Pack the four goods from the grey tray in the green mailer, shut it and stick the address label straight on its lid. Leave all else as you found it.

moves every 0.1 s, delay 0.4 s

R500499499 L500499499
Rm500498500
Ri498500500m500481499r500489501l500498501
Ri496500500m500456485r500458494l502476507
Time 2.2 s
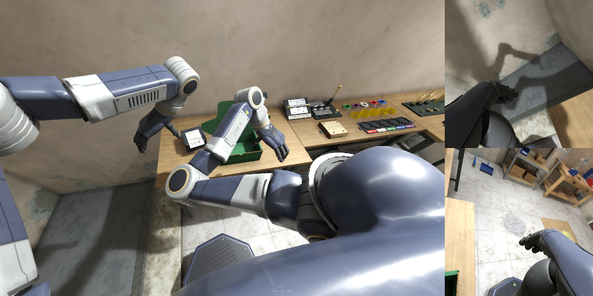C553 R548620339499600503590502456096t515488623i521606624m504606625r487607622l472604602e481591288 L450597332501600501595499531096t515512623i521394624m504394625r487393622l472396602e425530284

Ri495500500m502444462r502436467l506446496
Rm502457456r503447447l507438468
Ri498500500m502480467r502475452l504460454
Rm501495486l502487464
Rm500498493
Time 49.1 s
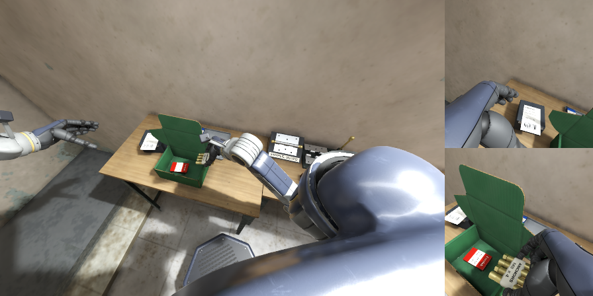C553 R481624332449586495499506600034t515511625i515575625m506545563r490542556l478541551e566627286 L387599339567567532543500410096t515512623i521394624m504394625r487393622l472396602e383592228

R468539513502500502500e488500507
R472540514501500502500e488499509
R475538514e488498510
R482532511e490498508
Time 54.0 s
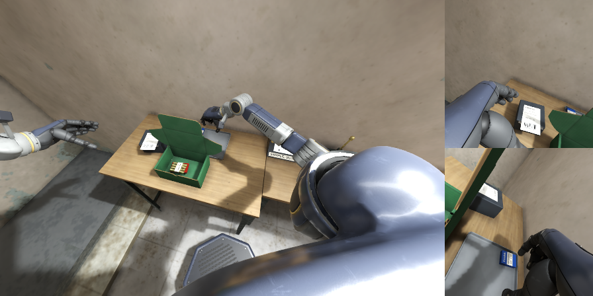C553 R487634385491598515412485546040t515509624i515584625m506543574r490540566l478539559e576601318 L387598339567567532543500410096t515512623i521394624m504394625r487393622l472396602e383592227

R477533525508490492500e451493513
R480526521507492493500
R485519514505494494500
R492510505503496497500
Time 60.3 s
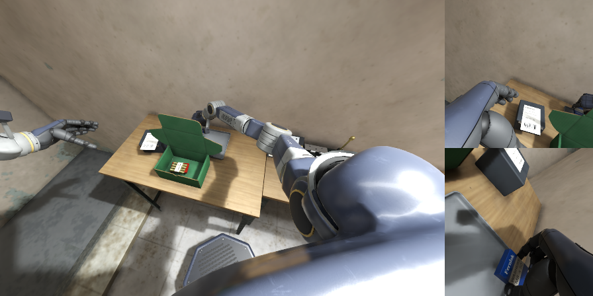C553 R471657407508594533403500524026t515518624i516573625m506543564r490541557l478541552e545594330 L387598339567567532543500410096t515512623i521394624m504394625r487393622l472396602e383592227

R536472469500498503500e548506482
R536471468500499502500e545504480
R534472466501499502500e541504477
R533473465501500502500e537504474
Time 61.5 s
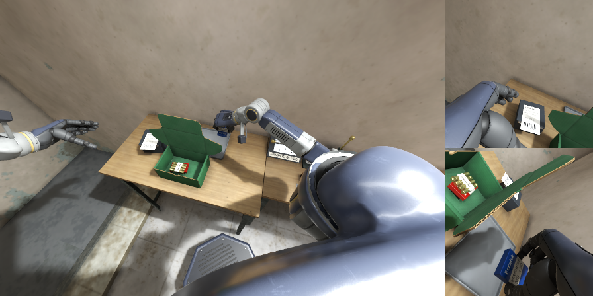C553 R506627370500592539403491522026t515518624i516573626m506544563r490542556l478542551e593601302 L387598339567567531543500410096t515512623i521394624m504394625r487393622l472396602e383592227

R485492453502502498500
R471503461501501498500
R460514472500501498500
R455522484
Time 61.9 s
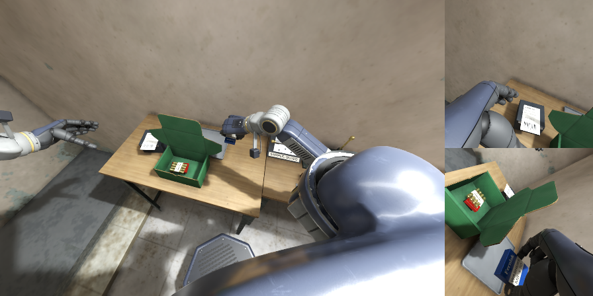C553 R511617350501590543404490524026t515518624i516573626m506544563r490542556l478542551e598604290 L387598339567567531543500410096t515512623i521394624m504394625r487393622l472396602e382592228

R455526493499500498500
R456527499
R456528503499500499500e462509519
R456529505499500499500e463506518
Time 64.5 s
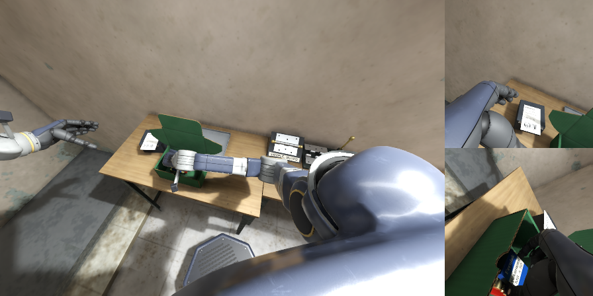C553 R449657343511591539404500527026t515518624i516573626m506544563r490542556l478542551e546616313 L387599339567567532543500410096t515512623i521394624m504394625r487393622l472396602e383592227

R507475495t500497500i500503500 L502501500t500488500i500511500m500512500r500512500l501506503
R514465492498503501500t499497500i500504500 L502501499t500488500i500512500m500512500r500512500l501508503
R520461488495506503500i500504500m500500501r500500501e509497503 L502501499t500487500i500511500m500512500r500512500l501510502
R523466486492509504500t500499500i500504500m500499505r500498503l500499501e510500500 Lt500487500i500511500m500512500r500512500l500510501
R524473487491512505500m500498507r500499506l501498505e508503495 L501501500t500489500i500512500m500512500r500512500l500512500
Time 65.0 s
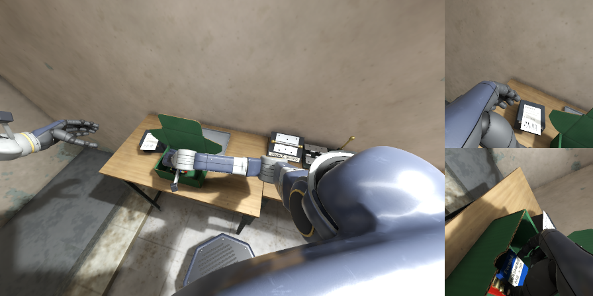C553 R449653342511591539404500527029t516515624i516575626m506544563r490542556l478542551e547615314 L387599339568567532543500410079t515500624i521407626m504406625r488405622l472404607e383592227

R523478488490513505500i499501500m500499507r500499504l500498504 L501501500t500490500i500512500m500512500r500512500l500512500
R522480488490513505500m500500506r500500503l501498506 L501501499t500491500i500508500m500511500r500511500l500513500
R523480487490513505500m500501504r500500502 L501501499t500492500i500506500m500505500r500505500l500505500
R523480487490513505500m500501503l501500504 Lt500497500m500504500r500504500l500505500
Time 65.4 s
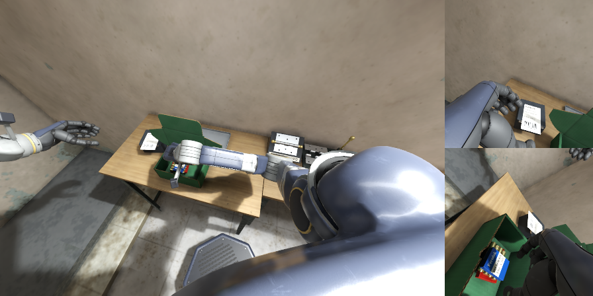C553 R457638337509595531407497537033t515513624i516579626m506544566r490541558l478541551e551615313 L387600339567567532543500410049t515485624i521421626m504421625r488420622l473416609e383593227

R521481488490512505500r500500502l500500502 L502500499t500497500
R520482489491511504500m500500501r500500502 L502501499t500495499i500505499m500503499
R516486491492509503500l500500501 Lt500498500i500501500m500501500
R512490493495507502500r500500502 L501501500
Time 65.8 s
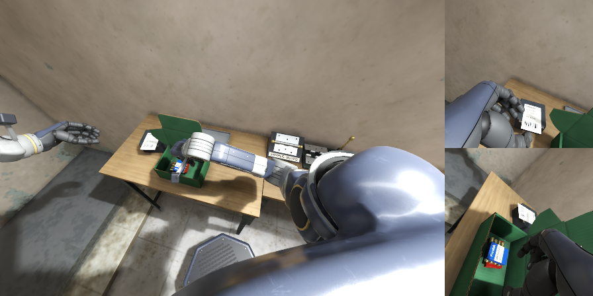C553 R467629331506599514416497555033t515513624i515580626m506543573r490541562l479539557e554618309 L387601339568567532543500410028t515475625i521432626m504432625r488432622l473428609e384593227

R507494496497504501500
Rr500500502 Li500499500
L501499499
hold
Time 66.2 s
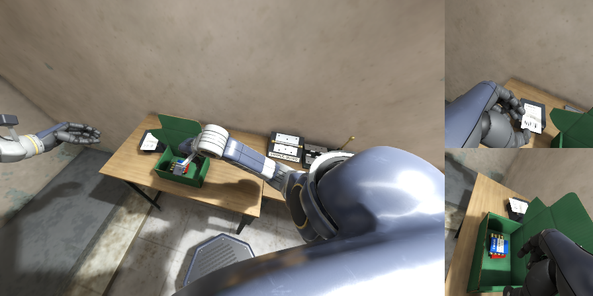C553 R474623326501600501426500567033t515513624i515580626m506544574r490541564l479539559e554620307 L387601339567567532543500410022t515472624i521435625m504434625r488433622l473431609e384594227

hold
B500505495
B499513487
B498522478
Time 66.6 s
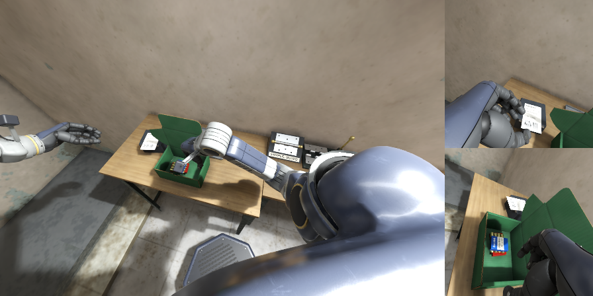C553 R475622326500600500428500569033t515513624i515580626m506544574r490540566l479539560e554620307 L387602339567567532543500410024t515473625i521434625m504434625r488433622l473431609e384594227

B497530470
B496537462
B496544454
B497550448
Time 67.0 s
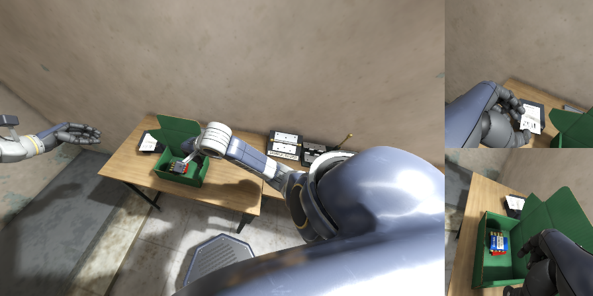C553 R474622325500600499428500569033t515513624i515580626m506544574r490541566l479539560e553619306 L387601339567567531543500410024t515473625i521434625m504434625r488433622l473431609e382594227

B497555443
B496559440
B496562437
B497563435
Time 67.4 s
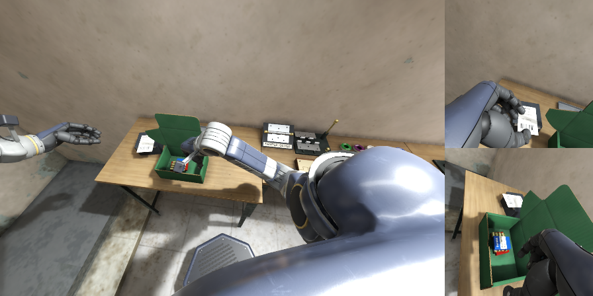C553 R474622326500600500427500569033t515513624i515580626m506544574r490541566l479539560e554620307 L387601339567567532543500410024t515473625i521434625m504434625r488433622l473431609e383594228

B497563435
B496561436
B496559439
B497556443
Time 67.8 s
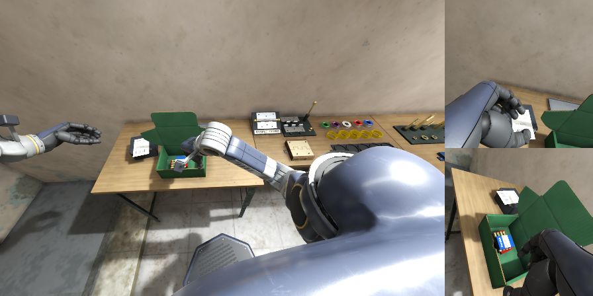C553 R475622326500600500428500569033t515513624i515580626m506544574r490541566l479539560e554620308 L387601339567567532543500410024t515473625i521434625m504434625r488433622l473431609e383594228

B497551448
B497545453
B497538460
B497530468
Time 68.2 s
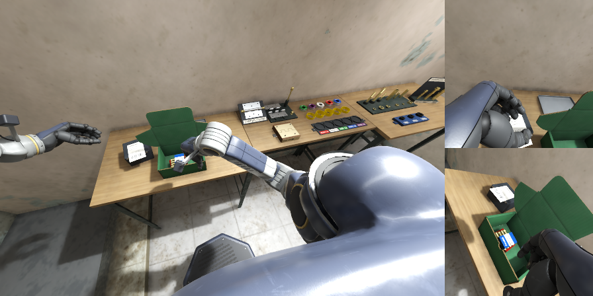C553 R475622326500600500428500569033t515513624i515580626m506544574r490541566l479539560e554620308 L387601339568567532543500410024t515473625i521434625m504434625r488433622l473431609e384594228

B497522477
B498514486
B500506494
hold
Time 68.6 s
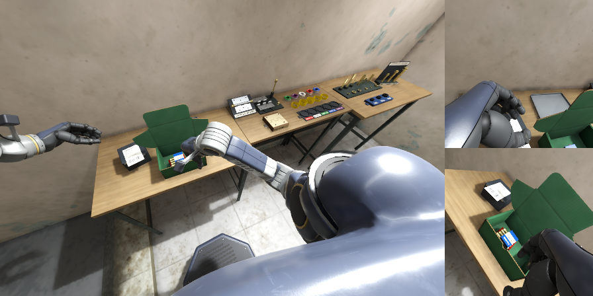C553 R475622326500600500428500569033t515513624i515580626m506544574r490541566l479539560e556620308 L388602339568567531543499410024t515473625i521434625m504434625r488433622l473431609e385594228

hold
hold
hold
hold
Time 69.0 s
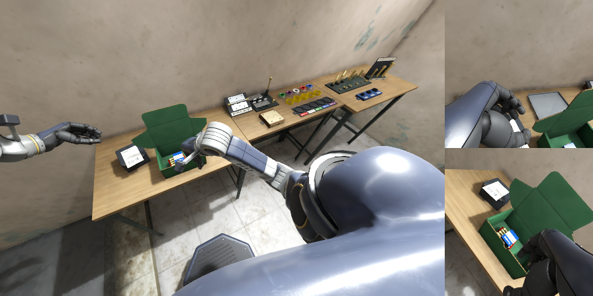C553 R475622326500600500428500569033t515513624i515580626m506544574r490541566l479539560e555620308 L388602339567567532543500410024t515473625i521434625m504434625r488433622l473431609e384594228

R501502499 L501501499
R501508500e500508500 L502508500e500508502
R501516500e500517501 L502517500e500517502
R501523500e500522499 L502523500e500522501
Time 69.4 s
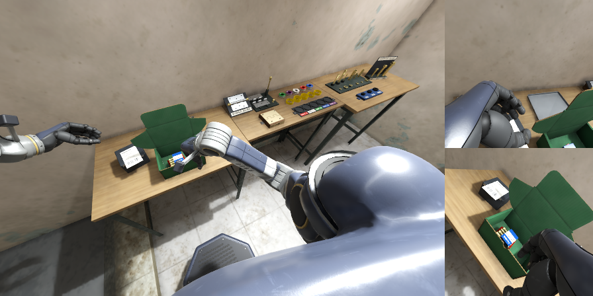C553 R475622326500600500428500569033t515513624i515580626m506544574r490541566l479539560e554620307 L387601339567567532543500410024t515473625i521434625m504434625r488433622l473431609e384594227

R501525500e502523496 L501524500e501523501
R502522499e501521498 L501521499e501521501
R502518498e500519501 L501517499e500519501
R501513499e497516506 L501512499e498516502
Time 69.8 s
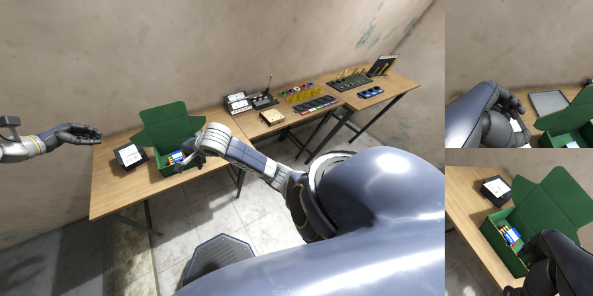C553 R474623326500600500428500569033t515513624i515580626m506544574r490541566l479539560e555620306 L387603339567567531543499410024t515473625i521434625m504434625r488433622l473431609e384594227

Re497508506
hold
hold
hold
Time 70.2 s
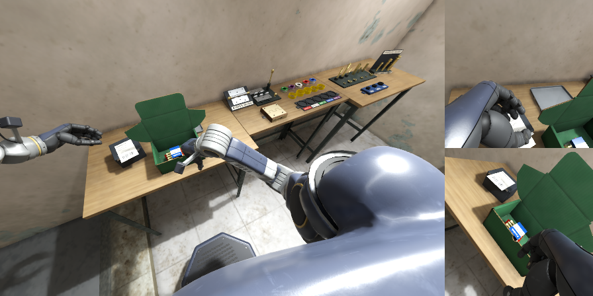C553 R475622326500600500428500569033t515513624i515580626m506544574r490541566l479539560e555620307 L387602339567567532543500410024t515473625i521434625m504434625r488433622l473431609e384594228

hold
hold
Le506509507
Le512518512
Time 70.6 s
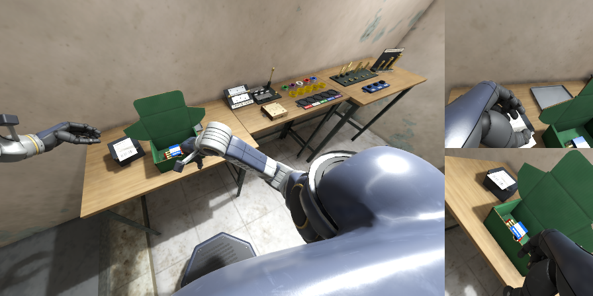C553 R475622326500600500428500569033t515513624i515580626m506544574r490541566l479539560e554620307 L387601339567567532543500410024t515473625i521434625m504434625r488433622l473431609e384594228

Le514519515
Le515517515
Le515516516
Le515514516
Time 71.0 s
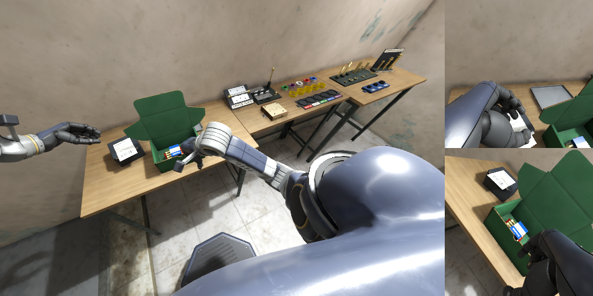C553 R475622326500600500428500569033t515513624i515580626m506544574r490541566l479539560e554620307 L387601339568567532543500410024t515473625i521434625m504434625r488433622l473431609e386598230

Le515512517
Le512508513
hold
hold
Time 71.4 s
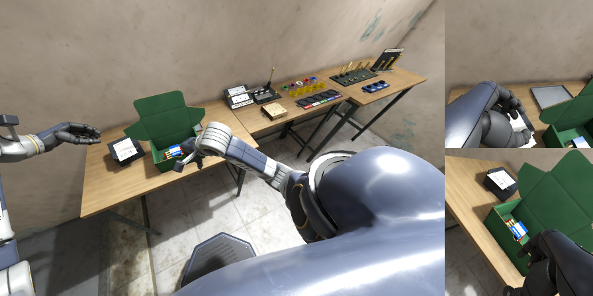C553 R475622326500600500428500569033t515513624i515580626m506544574r490541566l479539560e554620307 L387601339568567532543500410024t515473625i521434625m504434625r488433622l473431609e393605236

hold
R504496509497501504500t500505500i500494500 L502500501
R507492520494503508500t500512500i500488500 L504501503
R509488530492504512500i500488500 L506501506500500501500
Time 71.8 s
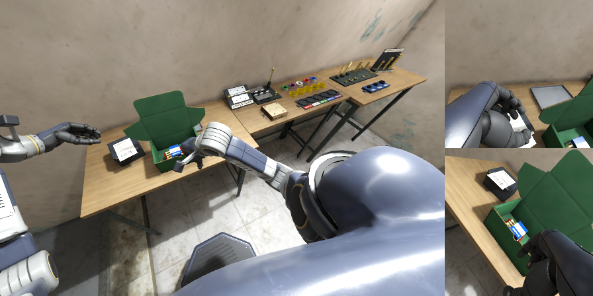C553 R475622326500600500428500569033t515513624i515580626m506544574r490541566l479539560e554620307 L387602339567567532543500410024t515473625i521434625m504434625r488433622l473431609e396607239

R511485536491505514500t500510500i500493500 L507502507
R512483541491506515500t500501500i501495499 L508502509499500501500
R512482543491506514500t500506499i501491498m500500498r500500498l500500498 L508503510499500502500
R513482546491506514500t500500499i500497500m500500501r499500500l501500500 L509503511
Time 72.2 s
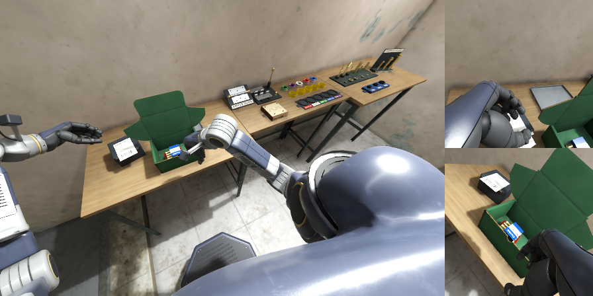C553 R476619334489599492430498572020t515522624i515570626m506543574r490541566l479539560e557620306 L388602341567567532543500410024t515473625i521434625m504434625r488433622l473431609e396607240

R513481548491507513500t500505499i500494499m500500499r500500499l500500499 L509503511500500501500
R513482548492507512500t499499501i499504501m500500501r500500501l500500501e505485518 L509503511500501501500
R512482547493507511500t500500501 L507502509
R511482548493507510500 L507502508500500501500
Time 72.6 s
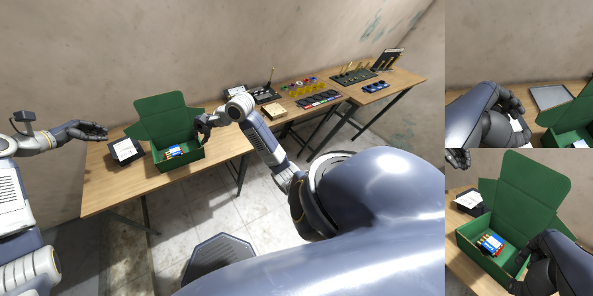C553 R480611352467592480438495578010t515528624i516562625m506543573r490540565l479539559e560618308 L391604345566569531543500410024t515473625i521434625m504434625r488433622l473431609e397607243

R509484547493507510500i500502500 L506502507500500502500
R506495546493508509500 L505502506
R503506542493508508500 L505501504
R500514531494506506500 L503501503
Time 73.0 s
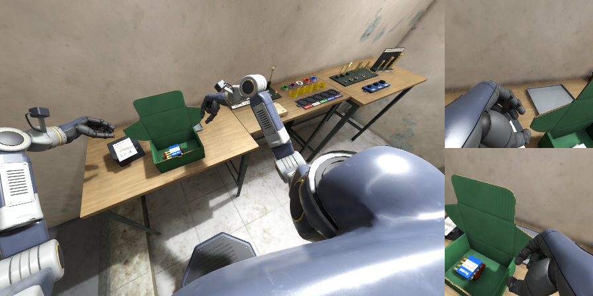C553 R485603373450582473447495585012t515527624i515565626m506544574r490540566l478539559e561610316 L395605350565570530542500409024t515473625i521434625m504434625r488433622l473431609e397606245

R498516518496504504500 L502501502
R499510507498503502500
R500503500 L501499499
hold
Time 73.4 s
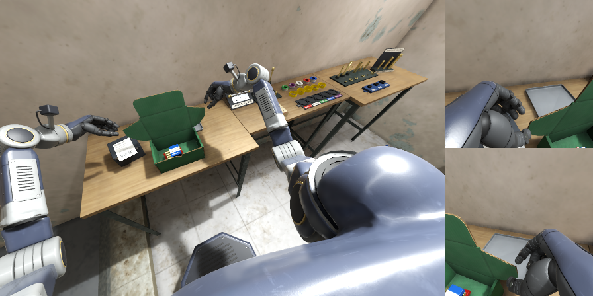C553 R486603391438573470456499590012t515527625i515566625m506544574r490540566l478539559e558606321 L396606352564571530542500409024t515473625i521434625m504434625r488433622l473431609e398606247

hold
R497504498500501500500t500501500i500499500 L505503501500498501500t500499500i500501500m500501500r500501500l500501500
R494508496500503500500 L509508503500497501500
R492509494500503500500 L511510504500497500500
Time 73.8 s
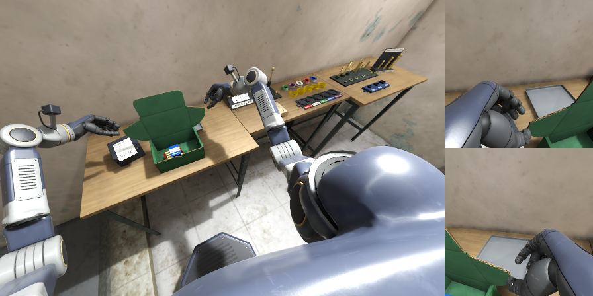C553 R485606394436571470458500591012t515527625i515566625m506544574r490540566l478539559e557606321 L397606353564570530542500409024t515473625i521434625m504434625r488433622l473431609e398606247

R493508494500503500500 L510508504500497500500
R493508495500503500500 L510508503500497500500
R493508496500503500500 L508507502
R496505497 L505505501500499500500
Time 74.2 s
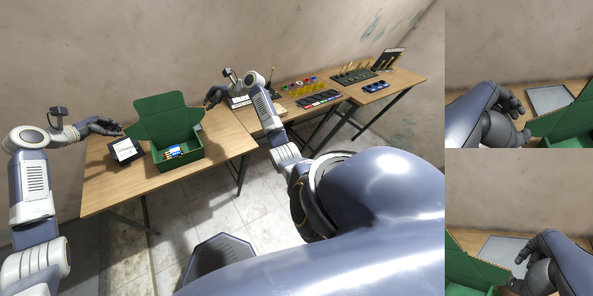C553 R483609392435571472461500592011t515528625i515565625m506544574r490540566l478539559e556609319 L399609354563571532545501411022t515472624i521435625m504435625r488434622l473432609e400608247

Re502500500 L502501500
hold
hold
Rt500505500i500496500 Lt500496500i500504500m500504500r500504500l500504500
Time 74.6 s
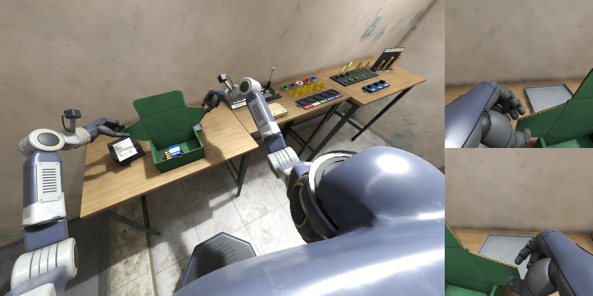C553 R480612391434571475465500594011t515528625i515565625m506543574r490540566l478539559e555611317 L403612356562571534548500412022t515472624i521435625m504435625r488434622l473432609e402610246

Ri500495500 Lt500495500i500505500m500505500r500505500l500505500
Rt499505500i500495500 Lt500495500i500505500m500505500r500505500l500505500
Rt500505500i501495500 Lt500495500i500506500m500505500r500505500l500505500
Rt500505500i501495500 Lt500495500i500506500m500505500r500505500l500505500
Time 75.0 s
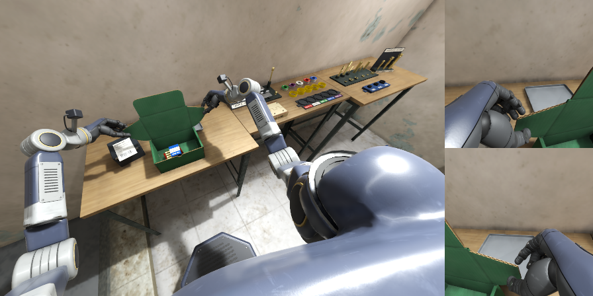C553 R480612391434571475465500594010t515529625i515565625m506543574r490540566l478539559e556611317 L403612356562571534548500412021t515471625i521435626m504435625r488435622l473432609e402610246

Rt500505500i500495500 Lt500495500i500506500m500505500r500505500l500505500
Rt500505500i500495500 Lt500495500i500506500m500506500r500505500l500505500
Rt500505500i501495500 Lt500495500i500505500m500506500r500505500l500505500
R500499498500501500500t500503500 L501500498500499500500t500498500m500502500r500505500l500506500
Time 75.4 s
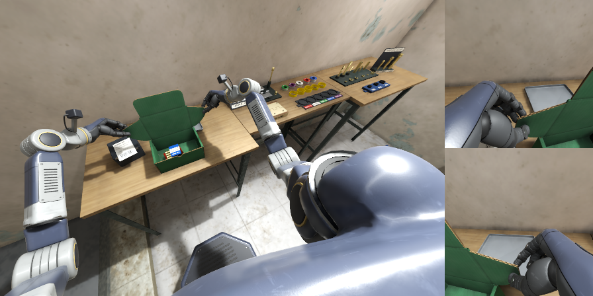C553 R480612391434571475465500594000t515536625i516558626m506543574r490540566l478539559e556611317 L403612356562571534548500412007t515465625i521443626m504442626r488442622l472439609e402610246

R502500494500506500500t500506498i501494498m500500499r500500499l500500499 L503500495500495500500t500494497i500503498m500501498r500506500l500506500
R503500489500511500500t501511495i501489495m500500497r500500497l501500497 L507501491500489500500t501488495i499505497m500502498
R503500484500514500500t502514494i502486494 L510501487500485500500t501484494i499507497m500503498
R503500481500516500500m500500497r500500497 L512500485500483500500t502486495i499507497m500504498e513515486
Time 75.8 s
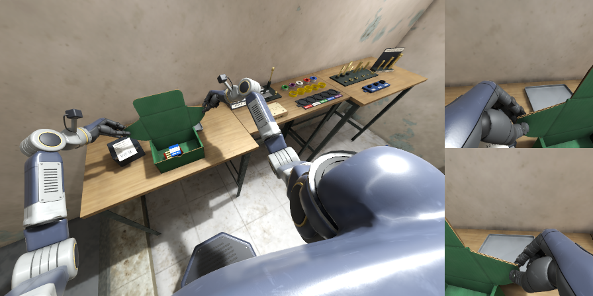C553 R480612391434571475465500594000t515539625i517555626m506543574r490540566l478539559e556611317 L403612356562571534548500412000t515462625i521447626m504447626r488448622l472445609e402610246

R501499481500517500500t503514495i503485494m500500497r500500497l501501498 L513500486500483500500m500505497
R499499481500517500500m500500497l501500498 L515500488500483499500i500508497
R496499479500517501500m500500497r500500497l500500498 L517500489500483499500
R493500478500517501500t503512496m500500497r500500497l500500498 L520500490500483500500
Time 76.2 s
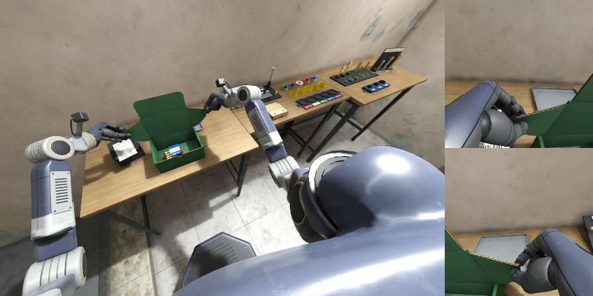C553 R482613386430571489485500599000t514541624i516554625m506544571r490540563l479539557e556618308 L406612351553571546565501424000t515460624i521447626m504445626r487452622l472450609e407617240

R491500477500517501500 L524500491501483499500
R488501476500517502500m500500497r500501497l500501498 L526501493502483499500t501488496i499510496m501504499
R485502475501517503500 L528503494502483499500
R483505474501517503500 L530506495503483498500
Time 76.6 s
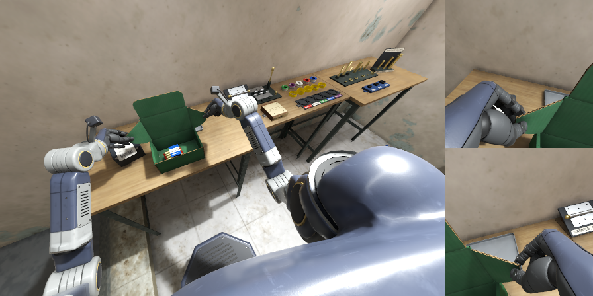C553 R482613379430570509513500599000t516541624i518554626m506544567r491540560l479539554e553625298 L411612347539571559583501444000t515459624i521446626m503446625r488453621l472450609e416623237

R483508474502515506500t500514495m500501498r499501499l500501499 L530509496506485498500i499510496m500501500
R484512476504512509500 L529513496509488498500
R490519479506508512500 L524520493512493497500t498486495m500499501
R497524482508504514500t499516494r500501499l500501499 L518526491515497496500
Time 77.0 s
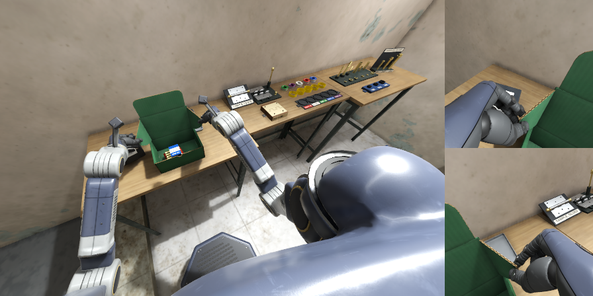C553 R477613370432568529539500592000t517540625i518554626m506544564r491541557l479540552e547629290 L421613345523567570595500469000t517461624i522445626m504449624r488452622l472450609e425627238

R501527485508501514500 L513530490516500496500
R503528489508499514500 L510531491516502497500
R504526493507498512500 L506529493513502497500
R505522497505498509500 L503525495508503497500m500503498
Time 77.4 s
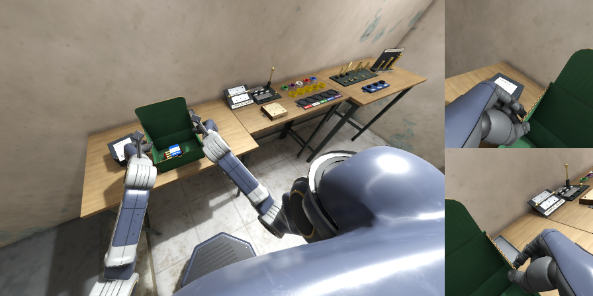C553 R474619363427552544552500586000t518538625i518554626m506545563r490542557l478541551e547633271 L428619342513552584599501484002t517462625i522443627m504447625r488452622l472450609e438632227

R503516499 L502519498503503498500
R499512499i500486495r500501500 Lt502484494m500505497
L503517500
hold
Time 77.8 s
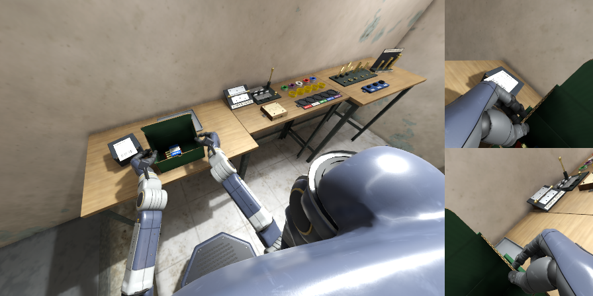C553 R476627360419532549552499586000t517537625i518553626m506545563r490542556l478542551e547632251 L429626339515531594599502483004t515463625i522443626m504444626r489453621l472450609e452633213

L503516500t502487496i499509497m501504498r499498501
L502508500498501499500t501496499i500503499m500501500r500499500
Rt496517493 L501501499500500500500t500501500i500499500m500499500l500499500
L501499499t500502500i500498500m500497500r500498500l500497500
L500498500500501500500t501503500i500497500m500496500r500496500l500496500
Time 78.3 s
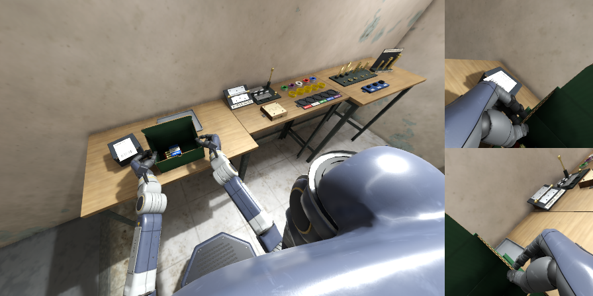C553 R476628360419531549551499586000t519538625i516553626m506545563r490543556l478542551e546632250 L429626339516530594598503483004t514463625i522444626m504445625r489454621l472450609e453633212

L500499500t501503500i500496500m500495500r500496500l500495500
Lt501510499i500487499m500489500r500481501l500485500
Lt501513499i500486499m500487500r499478501l500481500
L500500498t501510499i500490499m500489500r499484500l500486500
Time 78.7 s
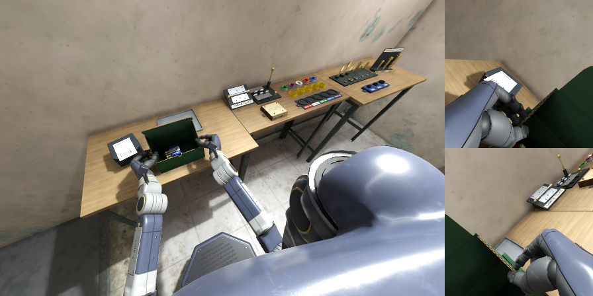C553 R476629359419532549551500586000t517537625i516553626m506545563r490543556l478542551e547632249 L429625338515529594599503483010t513467625i521441626m504443625r489452620l472447609e454633211

L503497489r499490500l501490500
L505493480t500501500
L504487479l500497500e522494484
L503484483
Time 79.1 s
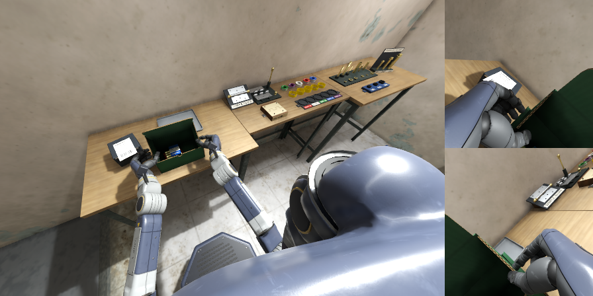C553 R476629359419532549551500586000t517537625i516553626m506545563r490543556l478542551e547632249 L429625338516530594598503483034t515478624i522428625m504430625r488432621l472430609e454633211

L501489490
hold
hold
hold
